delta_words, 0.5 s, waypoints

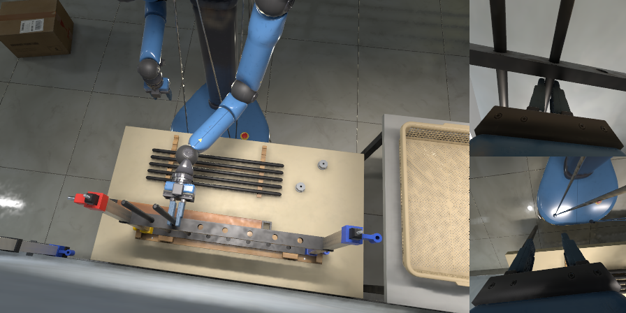R -331 1273 730, 1 100 7, 100 -1 -5, 54. L -207 1058 159, -13 0 -99, 99 0 -13, 15. Base. Camera 2010, -1 94 33, 100 2 0

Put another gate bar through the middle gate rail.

R right 0 L near 1 tipaway 0 open 15 B500500500
